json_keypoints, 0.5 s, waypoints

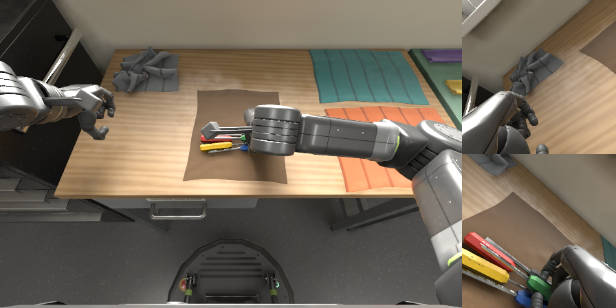R 432 -50 794, 0 0 -100, 100 1 0, 6, tips 18 32 106, 18 61 107, 7 45 63, -10 42 56, -22 42 51. L 433 282 863, 0 0 -100, -100 2 0, 16, tips 17 -25 107, 17 -69 108, 6 -43 74, -10 -40 66, -22 -40 59. Base. Head 0 52. Camera 145 1 1247, 48 0 -88, 0 -100 0
{"right": {"points": [431.9, -49.9, 913.6, 418.9, -50.6, 793.6, 444.7, -50.4, 793.5], "thumb": [17.7, 32.1, 106.3], "index": [18.0, 60.8, 107.5], "middle": [6.7, 45.0, 63.0], "ring": [-10.3, 42.0, 55.8], "little": [-22.1, 41.8, 50.5]}, "left": {"points": [433.4, 282.6, 982.8, 414.9, 282.5, 862.8, 451.1, 281.9, 862.7], "thumb": [16.9, -24.9, 106.6], "index": [17.2, -68.9, 107.6], "middle": [6.5, -43.2, 74.0], "ring": [-10.0, -39.9, 66.0], "little": [-21.7, -39.5, 59.1]}, "base": [0.0, 0.0, 0.000], "head": [0.000, 0.907]}

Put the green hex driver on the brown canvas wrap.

{"right": {"points": [431.9, -49.9, 913.5, 416.0, -50.7, 793.5, 447.5, -50.4, 793.5], "thumb": [17.8, 27.6, 107.7], "index": [17.9, 64.3, 107.7], "middle": [6.7, 44.3, 62.9], "ring": [-10.3, 41.0, 55.8], "little": [-21.7, 41.8, 50.3]}, "left": {"points": [433.4, 282.3, 982.8, 415.0, 282.5, 862.8, 451.1, 281.8, 862.7], "thumb": [16.8, -24.8, 106.6], "index": [16.4, -69.2, 108.3], "middle": [6.5, -43.7, 73.3], "ring": [-10.1, -40.0, 65.9], "little": [-21.5, -39.5, 59.1]}, "base": [0.0, 0.1, 0.000], "head": [-0.002, 0.906]}
